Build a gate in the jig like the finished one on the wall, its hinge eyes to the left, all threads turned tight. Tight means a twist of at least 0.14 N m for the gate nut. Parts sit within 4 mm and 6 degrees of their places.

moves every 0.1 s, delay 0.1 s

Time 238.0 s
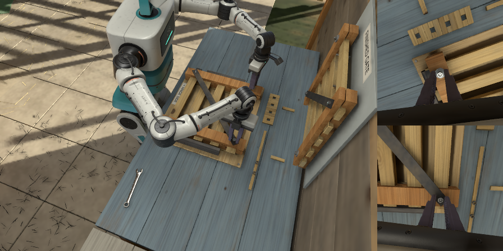C555 R548738398500600500593500464021e479679368 L579738477500600500454500411021e546676544

R500500500500447500500 L500500500500448500500
R500500500500447500500 L500500500499448500500
R500500500500448500500e500496500 L500500500499448500500e501500501
R500500500500448500500 L500500500500448501500
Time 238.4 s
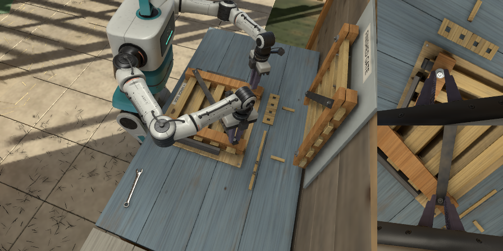C555 R548738398500600500591500542021e479678368 L579738477500600500532500405021e546678544

R500500500500448500500 L500500500500447501500
R500500500500447500500 L500500500500447500500
R500500500500447500500 L500500500500448500500
R500500500500454500500 L499500500500455500500e500501500
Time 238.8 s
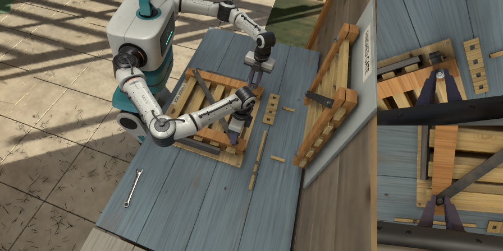C555 R548738398500600500532500595021e479677368 L579738477500600500591500458021e546679544

R500500500500475500500 L500500500500474500500
R500500500500493500500
hold
hold
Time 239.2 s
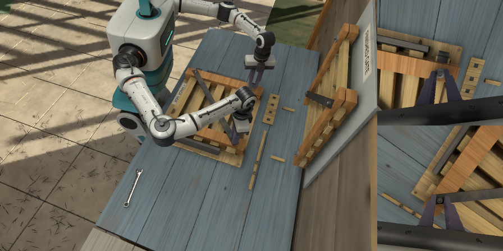C555 R548738398500600500490500599021e479677368 L579738477500600500600500500021e546679544

R500500500500500500479 L500500500500500500479
hold
hold
hold
hold
